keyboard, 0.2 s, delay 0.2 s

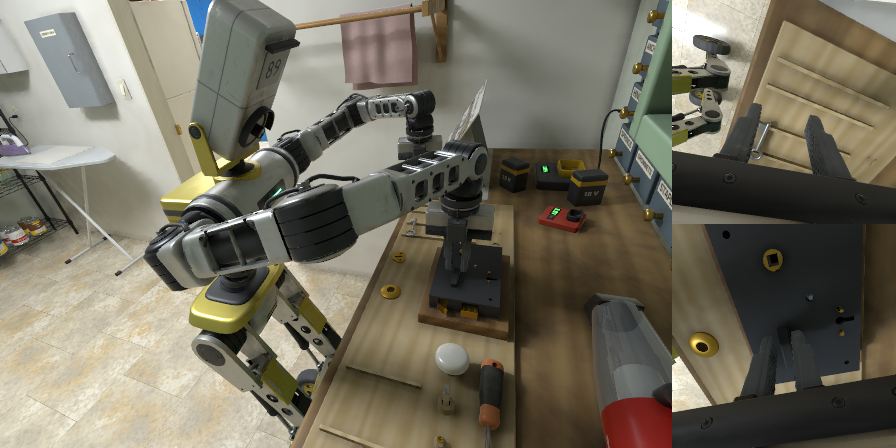R 174 442 527, -1 100 -3, 93 0 -38, 17. L 177 428 876, 0 100 0, 98 0 -22, 45. Base. Camera 539, -7 52 85, 99 14 0

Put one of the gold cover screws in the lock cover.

R> a13 s34 q21 z6
